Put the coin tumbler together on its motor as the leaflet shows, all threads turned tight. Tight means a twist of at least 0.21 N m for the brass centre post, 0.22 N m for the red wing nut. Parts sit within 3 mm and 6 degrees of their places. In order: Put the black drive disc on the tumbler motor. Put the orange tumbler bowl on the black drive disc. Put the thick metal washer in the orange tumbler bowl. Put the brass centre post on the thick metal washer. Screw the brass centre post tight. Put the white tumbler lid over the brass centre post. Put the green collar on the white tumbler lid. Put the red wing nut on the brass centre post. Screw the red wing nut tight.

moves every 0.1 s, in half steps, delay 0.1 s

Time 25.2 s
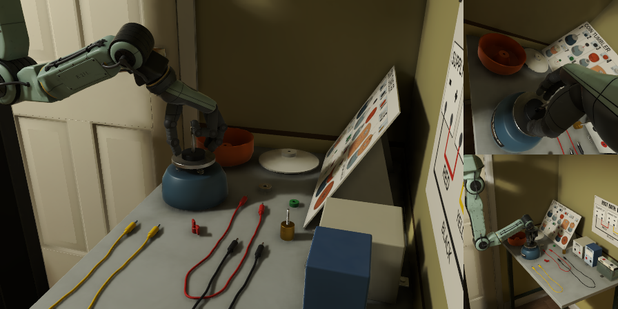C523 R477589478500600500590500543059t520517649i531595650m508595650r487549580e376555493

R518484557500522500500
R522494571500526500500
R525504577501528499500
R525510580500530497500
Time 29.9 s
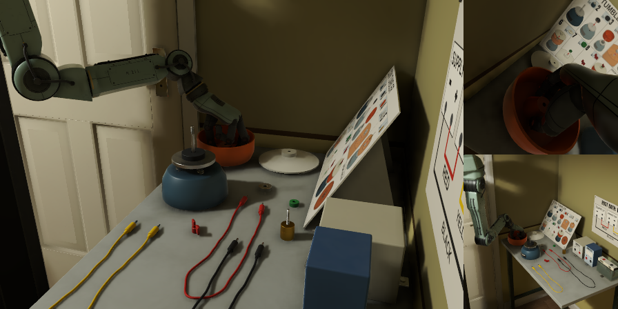C523 R493613533500600500597500476043t519525648i531587650m508587649r487549572e385555499

R500454500
R500448500r500501497
R500442497
R500436494500502500500
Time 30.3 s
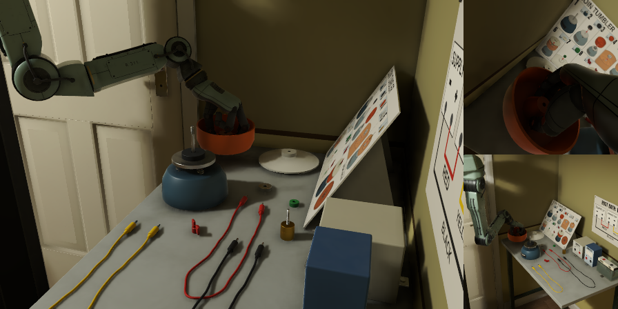C523 R493604533500600500597500476043t519525648i531587650m508587649r487550569e385555499

R498430490500506500500
R495424485500512500500
R492418476500522500500
R490416466499532501500
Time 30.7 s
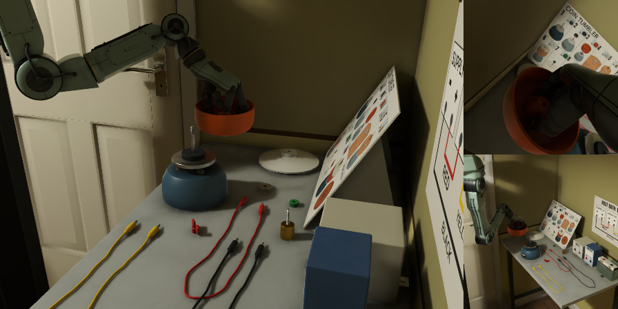C523 R493589531501600501596500471042t519525648i532587650m508587649r487551568e387554500

R487422452499536501500
R482432440499538501500
R477446427499538501500
R475460418499538501500
